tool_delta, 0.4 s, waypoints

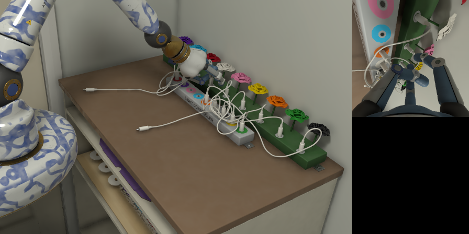R 144 646 1180, 70 68 22, 65 -73 19, 26, tips 0 28 103, 15 8 147, -15 9 147. Base. Camera 1585, 2 55 83, 100 -4 0

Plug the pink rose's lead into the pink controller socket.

R477467434562497496499t500500499i500500500m500500500 B500500500
